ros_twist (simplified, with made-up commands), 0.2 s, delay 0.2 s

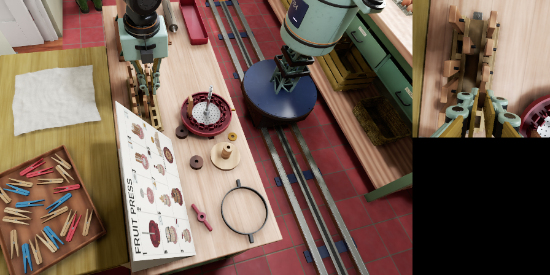R 856 358 118, 0 0 -100, -100 1 0, 9. Camera 889 944 816, -21 -45 -87, -96 25 11

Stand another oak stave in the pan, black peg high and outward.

twist: {linear: {x: -0.003, y: 0.003, z: 0.086}, angular: {x: 0.00, y: 0.00, z: 0.04}}
gripper: {position: 0.000}
